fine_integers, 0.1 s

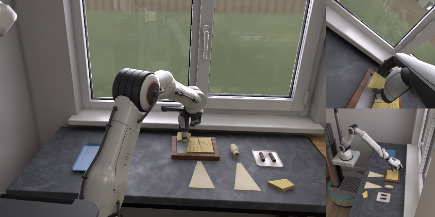R 760 -185 63, 12 1 -99, 99 7 12, 52, tips 21 29 177, 34 103 178, 9 102 178, -14 60 81, -31 59 74. Base. Camera -429 -220 696, 91 10 -39, 12 -99 1
75997,-18461,6325,20868,22403,1341,5234,2110,2877,17687,3391,10284,17807,929,10198,17797,-1403,6021,8148,-3105,5905,7391,0,0,0

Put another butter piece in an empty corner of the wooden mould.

76058,-18409,6311,20849,22391,1277,3738,2101,3490,17615,3351,9971,17726,919,9874,17715,-1439,5971,8156,-3058,5905,7379,4,-3,0
